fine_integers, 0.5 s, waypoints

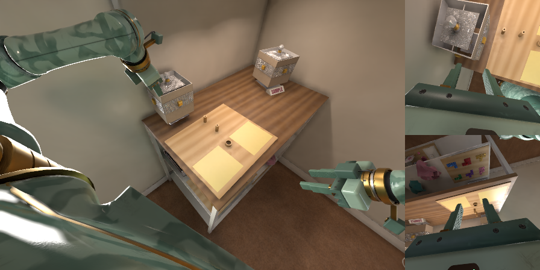R 423 -145 167, 18 55 -81, -94 33 1, 46. L 435 412 280, 40 21 -89, -25 -91 -32, 50. Base. Camera 124 38 571, 55 32 -77, 50 -87 0
42315,-14515,16735,-15039,21187,4924,4575,43519,41196,28040,-27760,4570,-5360,5020,0,0,0

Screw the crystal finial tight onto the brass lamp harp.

42369,-14520,16713,-15036,21192,4915,4575,42741,40558,27966,-27550,4590,-5693,5020,-1,-2,-2
